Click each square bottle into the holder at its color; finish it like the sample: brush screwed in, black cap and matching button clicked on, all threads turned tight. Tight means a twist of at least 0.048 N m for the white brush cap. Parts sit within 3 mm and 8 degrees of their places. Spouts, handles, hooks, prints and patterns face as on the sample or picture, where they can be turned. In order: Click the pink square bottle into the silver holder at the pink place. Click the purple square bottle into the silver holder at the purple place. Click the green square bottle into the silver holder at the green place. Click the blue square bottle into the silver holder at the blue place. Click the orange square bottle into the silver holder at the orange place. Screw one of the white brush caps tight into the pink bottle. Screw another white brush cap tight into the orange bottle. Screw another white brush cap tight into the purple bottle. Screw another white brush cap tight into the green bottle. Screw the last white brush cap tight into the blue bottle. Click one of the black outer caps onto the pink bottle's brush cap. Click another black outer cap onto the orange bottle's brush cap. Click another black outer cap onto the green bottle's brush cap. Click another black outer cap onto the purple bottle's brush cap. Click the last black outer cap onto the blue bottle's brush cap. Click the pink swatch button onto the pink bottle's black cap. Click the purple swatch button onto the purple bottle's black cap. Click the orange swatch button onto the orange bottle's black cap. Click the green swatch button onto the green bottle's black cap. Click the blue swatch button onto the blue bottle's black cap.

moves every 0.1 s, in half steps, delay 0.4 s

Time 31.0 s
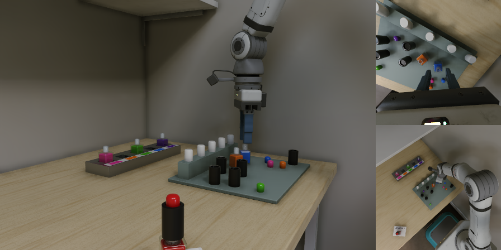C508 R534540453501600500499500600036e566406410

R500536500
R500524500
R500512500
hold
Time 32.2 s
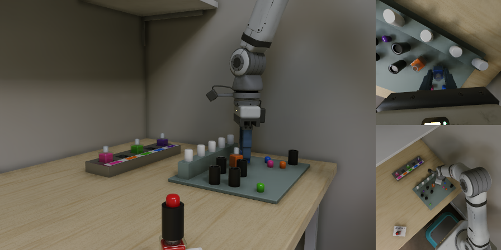C508 R533550453501600499500501600028e563412414

R500462500
R497434500
R489418503500502500500
R464428512500510500500
R437452523500516500500
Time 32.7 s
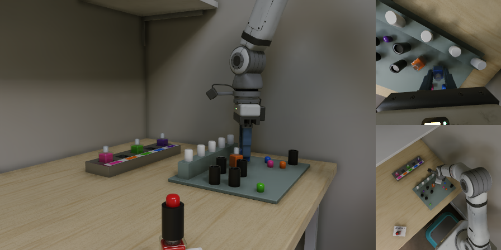C508 R533548453501600500500500600027e563411414

R415482532500522500500
R402502537500526500500
R396512540500526500500
R395514538501526501500
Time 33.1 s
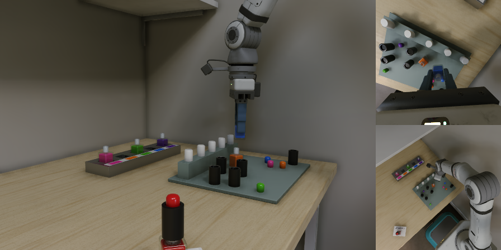C508 R528533455500600500504500600027e567404407

R395514538501526501500
R398512538500526503500
R398512538499526501500
R398514538500524500500
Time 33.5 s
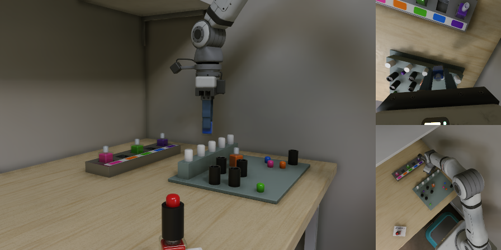C508 R507533463501600499523500597027e557413411

R408518534501522501500
R423522529501520501500
R452526518501516501500
R478530509501510501500
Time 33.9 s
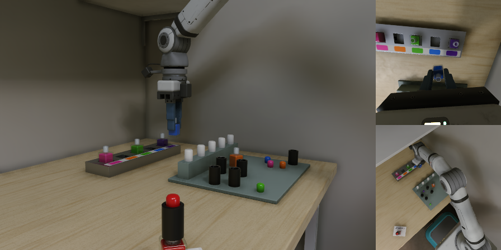C508 R485536471501600499541501591027e545429415

R493518504
R499504501
hold
hold
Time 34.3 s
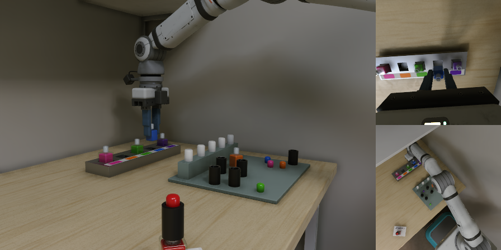C508 R471542476501600499553500585027e536449419

R501500499500502500500
hold
R500508500
R500516503
R501524501
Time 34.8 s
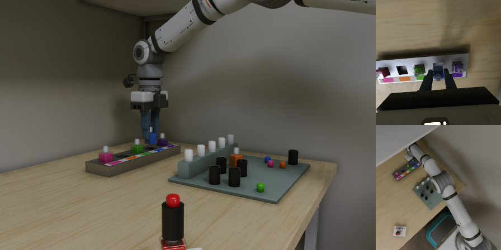C508 R470544477501600500554500584027e536452419

R500526500
R500526500
R501524499
R503522497
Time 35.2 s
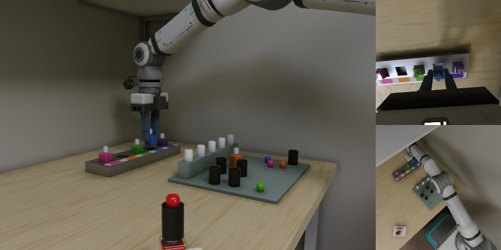C508 R471545476501600500555500584027e535453419

R503528497
R503530497
hold
hold
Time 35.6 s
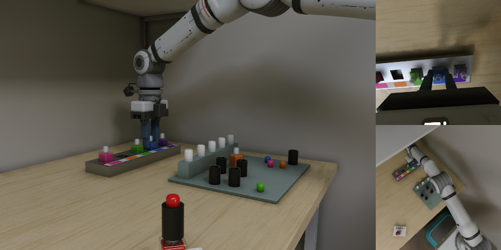C508 R471550477501600500555500584027e535456420

R503522497
R501514499499500499500
R500504500
R500498500
R500496500
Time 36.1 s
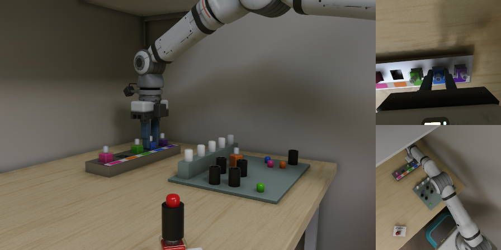C508 R471550477500600500555500584027e535456420

hold
hold
R500496500499500499510
R500496500499500499509
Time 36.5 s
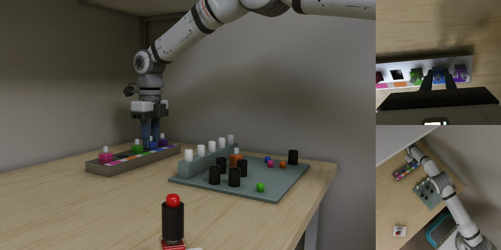C508 R471550477501600500555500584027e535456420

hold
hold
R500492500
R500474500
R510464495
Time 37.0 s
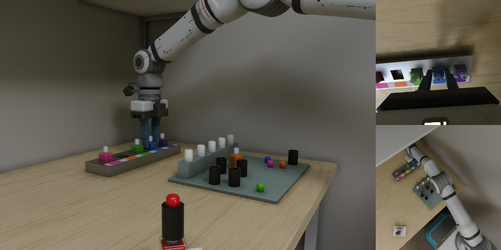C508 R470550477501600500555500584032e535456420

R525462485500504500500
R549468472500510500500
R575480453500516500500
R593488442500520500500
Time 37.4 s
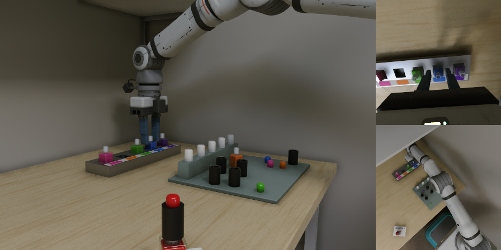C508 R470546477501600499555500584036e535455420

R599492439500522500500
R600494438500522500500
R600494438500520500500
R599492439499520499500
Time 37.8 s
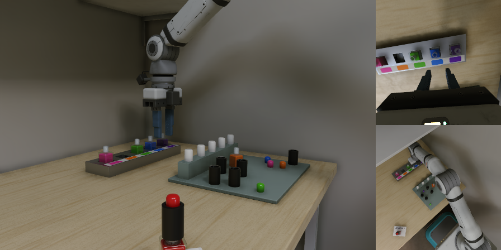C508 R483541469501600499562500579036e540437416

R599494439499522499500
R596496442499520499500
R586496447500518500500
R565502460500516500500
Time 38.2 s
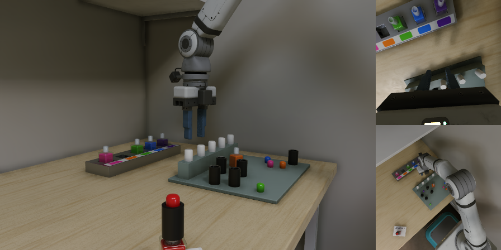C508 R504539456500600500573500568036e551417410

R539514476499510499500
R517518491499506499500
hold
R501502499
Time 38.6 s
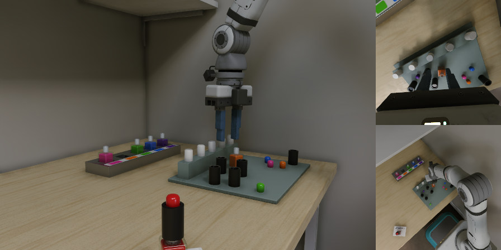C508 R523538444499600500583500556036e561405404

hold
hold
R497508500500498500500
R497520500500496500500
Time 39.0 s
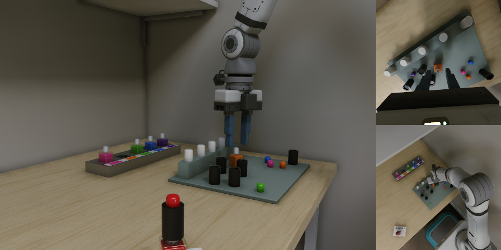C508 R526540442500600500585500553036e562404404

R500534500500496497500
R500540500
R500536500500498500500
R500524500
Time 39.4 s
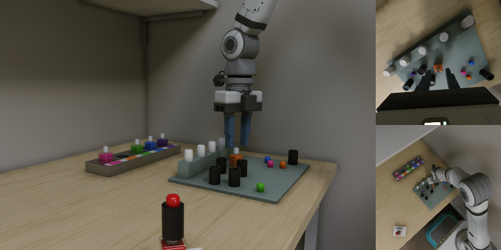C508 R526542442500600500584500554036e562405404

R500512500
hold
hold
R500500500500500500464
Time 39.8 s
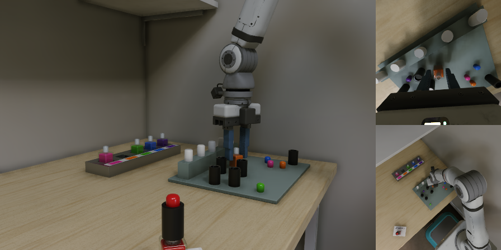C508 R526549442501600499583500556036e558409408

hold
hold
hold
hold
hold
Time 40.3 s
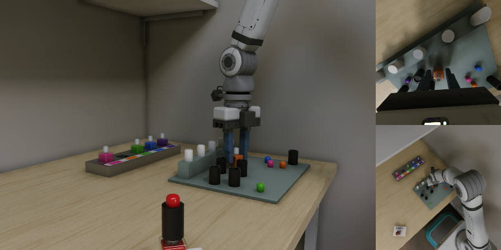C508 R526551442501600499583500556035e558410408

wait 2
R501482501
R500462500
R493434502
R479418502500498500500
R456426505500492500500
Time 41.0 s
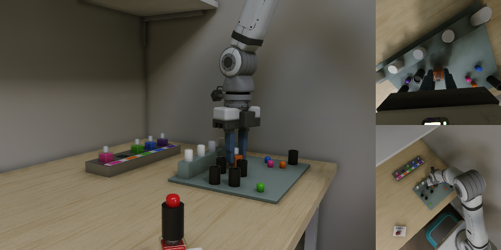C508 R526551442501600499583500556027e558410408

R434450509500488500500
R410482514500484500500
R397506516500482500500
R394518516500482500500
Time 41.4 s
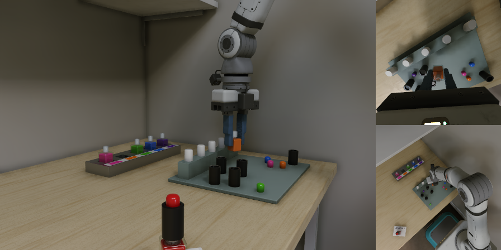C508 R524538442501600500583500556027e562404403

R394522516499482501500
R394524516499482501500
R394524516500482500500
R394524516501482501500
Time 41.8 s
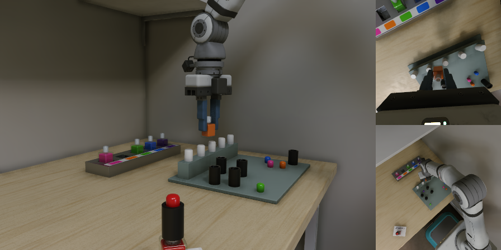C508 R506533445501600500576499565027e555407402

R396522517501484501500
R399522514499484501500
R404522514499484501500
R427516511501488501500
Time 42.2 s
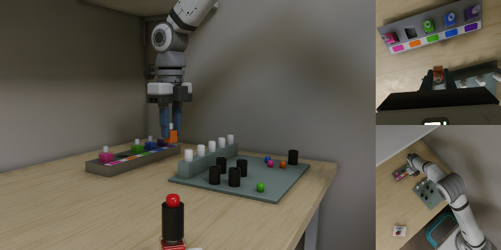C508 R484538449502600499567500575027e542422405

R454508508501492501500
R479502505
hold
hold
